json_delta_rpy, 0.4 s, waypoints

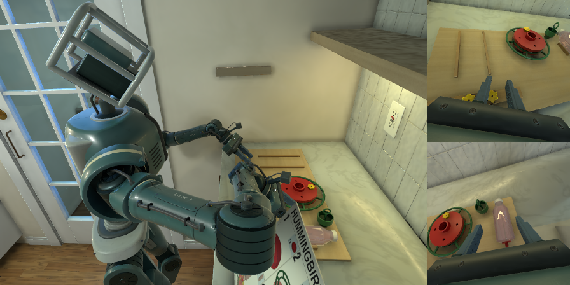R 487 -267 135, 69 -26 -68, -37 -93 -1, 72. L 523 134 71, 59 -51 -63, -66 -75 0, 31. Base. Camera 134 -697 687, 23 83 -50, 95 -30 -6

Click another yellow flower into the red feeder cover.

{"right": {"position": {"x": 0.3, "y": -0.1, "z": -0.4}, "rotation": {"roll": 0.0, "pitch": 0.0, "yaw": -0.1}}, "left": {"position": {"x": -9.4, "y": 16.7, "z": -27.1}, "rotation": {"roll": 0.1, "pitch": 0.0, "yaw": 0.8}}, "base": {"forward": 0.1, "left": 0.0, "turn_left": 0.0}}
